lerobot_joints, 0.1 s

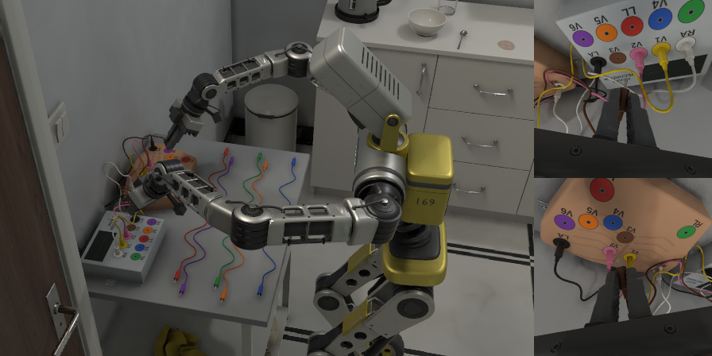R joints 98 35 -101 73 90 -53 3, 649 -167 141, 50 24 -83, -58 81 -12, 11. L joints 98 25 -103 67 83 -53 16, 671 118 140, 56 -17 -81, 48 86 15, 10. Torso joints 363. Base. Camera 135 1433 1436, 11 -75 -65, -99 -15 1
{"right_j1.pos": 98.3, "right_j2.pos": 34.7, "right_j3.pos": -100.7, "right_j4.pos": 73.0, "right_j5.pos": 90.0, "right_j6.pos": -53.2, "right_j7.pos": 2.9, "right_grip.pos": 10, "left_j1.pos": 98.3, "left_j2.pos": 24.7, "left_j3.pos": -102.5, "left_j4.pos": 67.3, "left_j5.pos": 82.9, "left_j6.pos": -52.7, "left_j7.pos": 16.3, "left_grip.pos": 9, "t1.pos": 362.9, "forward.pos": 0.0, "left.pos": 0.0, "turn_left.pos": 0.0}

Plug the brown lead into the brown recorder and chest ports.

{"right_j1.pos": 94.1, "right_j2.pos": 36.4, "right_j3.pos": -101.0, "right_j4.pos": 75.8, "right_j5.pos": 83.5, "right_j6.pos": -43.0, "right_j7.pos": 12.0, "right_grip.pos": 0, "left_j1.pos": 94.7, "left_j2.pos": 25.4, "left_j3.pos": -103.5, "left_j4.pos": 69.5, "left_j5.pos": 74.4, "left_j6.pos": -44.4, "left_j7.pos": 29.8, "left_grip.pos": 0, "t1.pos": 363.0, "forward.pos": 0.0, "left.pos": 0.0, "turn_left.pos": 0.0}
